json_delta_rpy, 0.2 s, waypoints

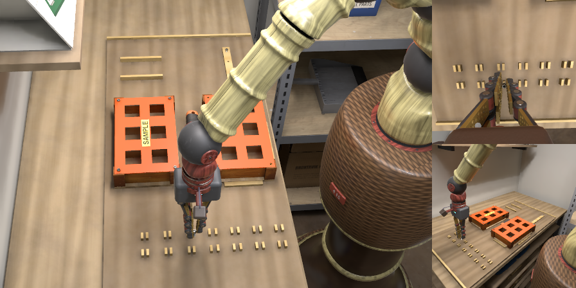R 609 -16 84, 1 0 -100, -92 38 -1, 8. Base. Camera 978 623 1208, -35 -55 -75, -87 48 5

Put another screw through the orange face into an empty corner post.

{"arm": {"position": {"x": -14.1, "y": -4.6, "z": 20.8}, "rotation": {"roll": 0.0, "pitch": 0.1, "yaw": 14.7}, "grip": 0.00}, "base": {"forward": 0.2, "left": 0.0, "turn_left": 0.0}}
